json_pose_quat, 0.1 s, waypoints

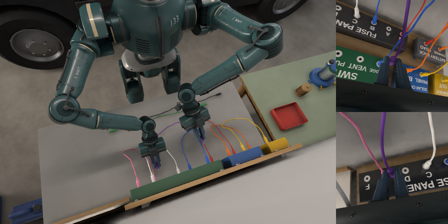R 537 -130 896, 71 0 -71, 0 100 0, 11. L 504 69 1028, 69 16 -71, -23 97 0, 11. Base. Camera 639 -160 1760, -36 17 -92, 31 95 5
{"right": {"position": [0.537, -0.130, 0.896], "rotation": [0.382, 0.002, 0.924, 0.001], "gripper": 0.011}, "left": {"position": [0.504, 0.069, 1.028], "rotation": [0.379, -0.105, 0.918, 0.043], "gripper": 0.011}, "base": [0.000, 0.000, 0.000]}

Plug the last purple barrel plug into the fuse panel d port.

{"right": {"position": [0.552, -0.111, 0.885], "rotation": [0.382, 0.003, 0.924, 0.001], "gripper": 0.000}, "left": {"gripper": 0.000}}
